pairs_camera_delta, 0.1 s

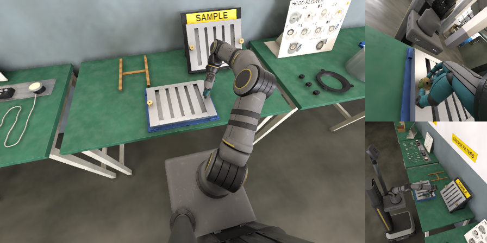R 129 -142 729, 0 50 87, -41 79 -45, 19, tips 13 17 90, 14 62 91, 6 37 62. Base. Camera 602, 0 -50 -87

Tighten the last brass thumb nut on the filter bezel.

position x=+0 y=-1 z=+1 rotation rx=-0.5 ry=+0.9 rz=+1.5 grip=-7 thumb thumb_x=+1 thumb_y=+5 thumb_z=+0 index index_x=+0 index_y=-5 index_z=+0 middle middle_x=+0 middle_y=+0 middle_z=+0 | base forward=+0 left=+0 turn_left=+0.0
